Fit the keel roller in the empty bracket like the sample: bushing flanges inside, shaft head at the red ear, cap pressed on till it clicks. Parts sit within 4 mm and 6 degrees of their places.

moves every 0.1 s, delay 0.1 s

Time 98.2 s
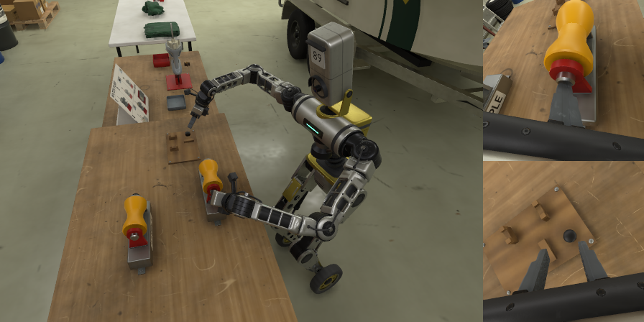C540 R438718580454589500513507599044e517672628 L475708453452554570584550520000e568708419

R496516502506499502500
hold
R500501500
hold
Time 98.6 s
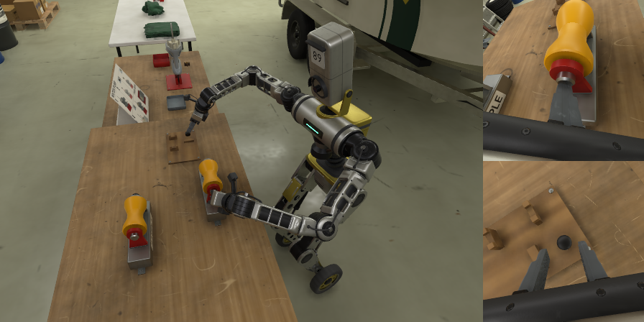C540 R436723581452588506512500599044e516674627 L475708453452554570584550520000e568708419

hold
hold
R495509500
R490518501
R489521501
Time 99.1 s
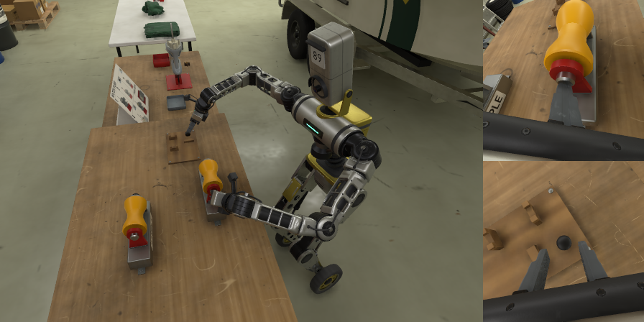C540 R436725582452588506512500599044e515674627 L476708453452554570584550520000e568708419

R492517501
R496509501
hold
hold
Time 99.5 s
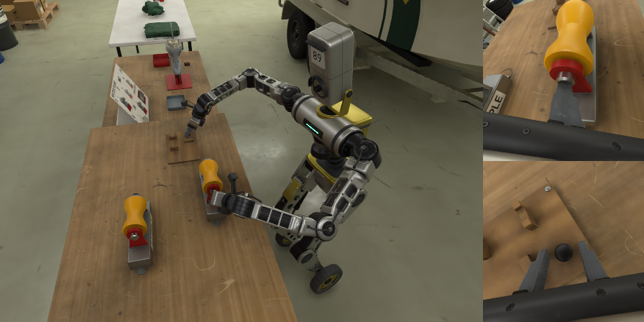C540 R432732582452588506512500599044e513676625 L475708453452554570584550520000e568708419

R500500499500500500460
R500500500500500500460
R500500500500500500471
hold
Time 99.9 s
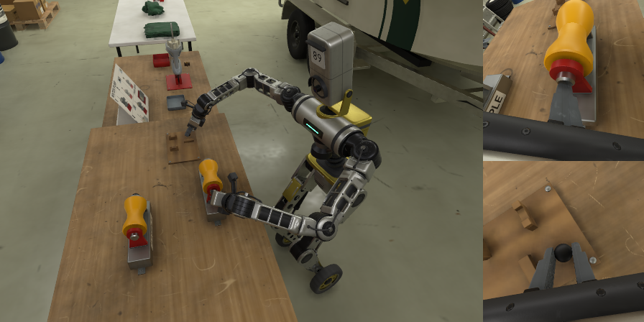C540 R432732582452588506512500599025e513676625 L475708453452554570584550520000e568708419

hold
hold
R500484498495501498500
R501470496489502496500
R505468489485502494500
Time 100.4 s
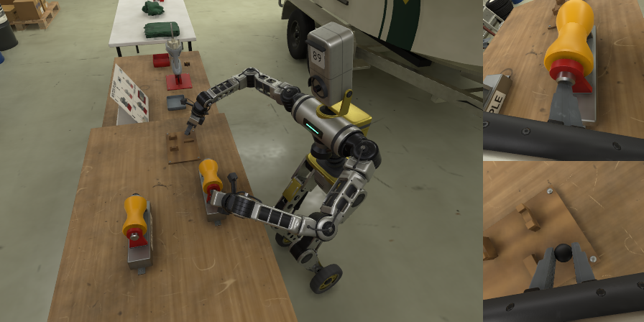C540 R432727581454589501513505599025e513675626 L475708453452554570584550520000e568708419

R509475481483502493500
R512484472482503493500
R515491467482503493500
R515494465482502493500
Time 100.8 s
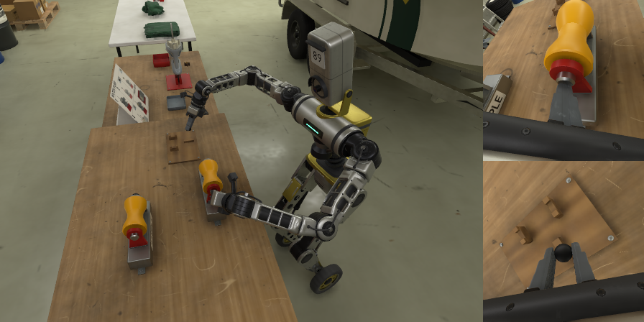C540 R436718572462590480519528594025e515674627 L475708453452554570584550520000e568708419

R515494465482502493500
R516494465482502493500
R516493465482502493500
R515493466482502493500
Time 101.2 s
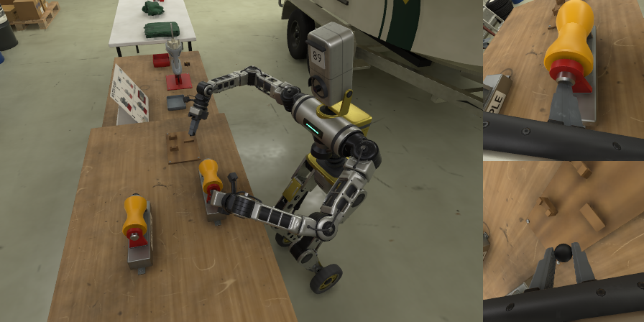C540 R443715557470585458525550583025e514674627 L475708453452554570584550520000e568708419

R515493465482502493500
R515493466482503493500
R515492466482503494500
R515492466482502494500
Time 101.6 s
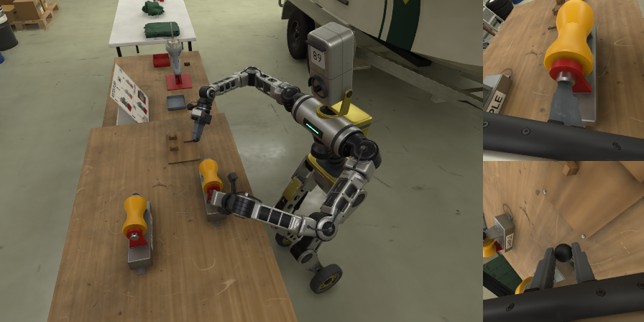C540 R449712542476574437535567565025e514674626 L475708453452554570584550520000e568708419

R515492466483502493500
R515492466483502493500
R515491467482502493500
R515491467482502493500e495502497
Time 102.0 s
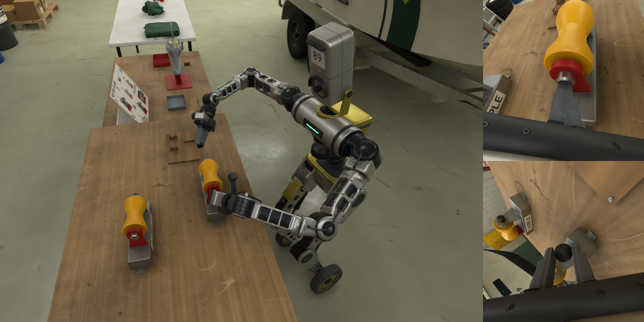C540 R456709527480557421544578545025e513676626 L475708453452554570584550520000e568708419

R514491467482503493500e494504495
R514493464482503494500e491508492
R514498464483502494500e488512488
R510503469488501496500
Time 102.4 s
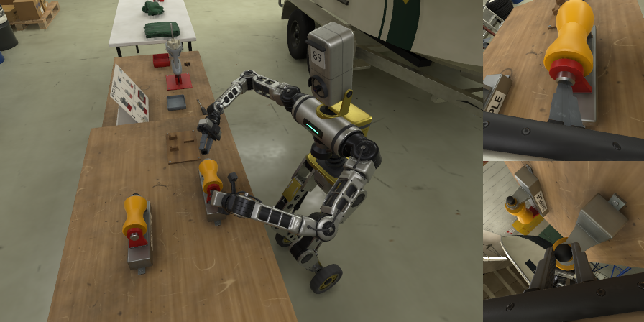C540 R462706512481536409553582521025e511678623 L475708453452554570584550520000e568708419

R507507477493501497500
R504505488
R502502496
R500500500
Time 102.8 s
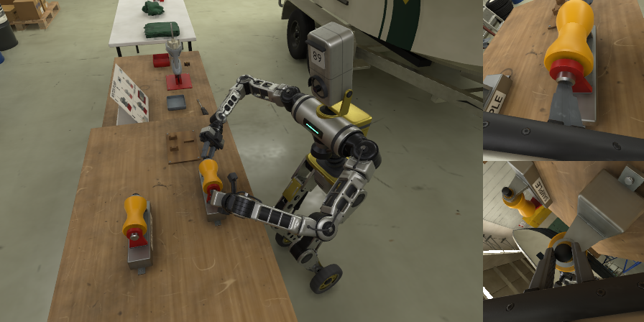C540 R464707503481528406556582513025e507682619 L475708453452554570584550520000e568708419

hold
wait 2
R500500499
R501500497
R501500496
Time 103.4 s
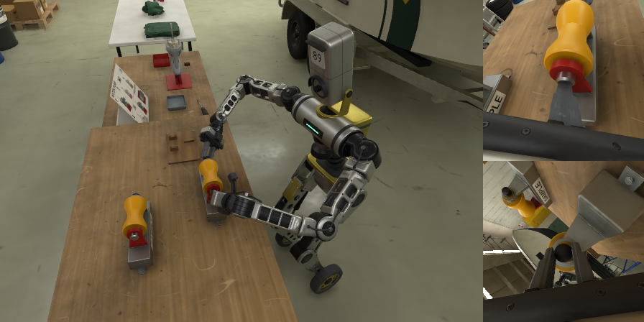C540 R464707503481528406556582513025e506682619 L475708453452554570584550520000e568708419

R501500495
R501500495
R501500495
R502500495
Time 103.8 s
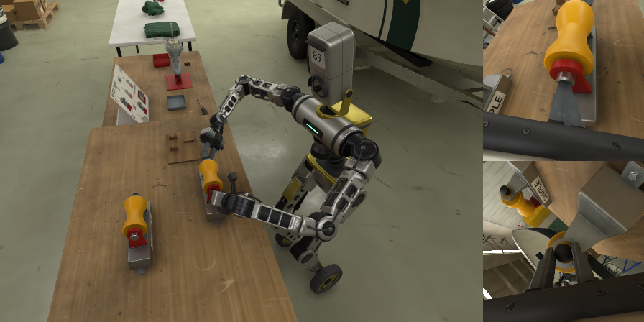C540 R465707501481528406556582513025e505682617 L475708453452554570584550520000e568708419

R501499495
R501500497
R501500498
hold
